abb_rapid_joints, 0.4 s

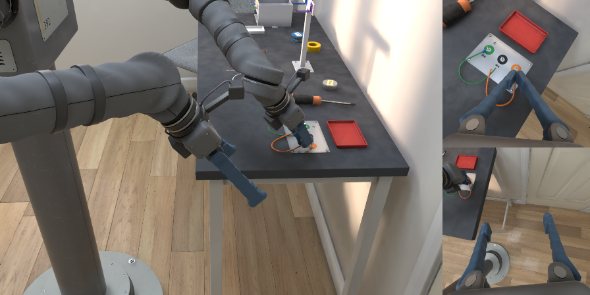R joints 111 82 -123 126 -128 55 18, 512 -349 162, 55 20 -81, 34 -94 0, 124. L joints 81 -12 -113 49 -146 88 78, 687 -52 30, 51 29 -81, 50 -87 0, 0. Camera 475 -961 655, 0 81 -58, 100 0 1
T_ROB_R: MoveAbsJ [111.5,82.4,-122.6,126.3,-128.0,55.0,17.9], vmax, fine, tool0;
T_ROB_R: g_MoveTo 124.0;
T_ROB_L: MoveAbsJ [81.1,-12.5,-112.7,48.7,-145.9,87.7,78.4], vmax, fine, tool0;
T_ROB_L: g_MoveTo 0.0;

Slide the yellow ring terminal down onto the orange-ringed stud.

T_ROB_L: MoveAbsJ [81.0,-12.5,-112.8,48.8,-146.0,87.6,78.6], vmax, fine, tool0;
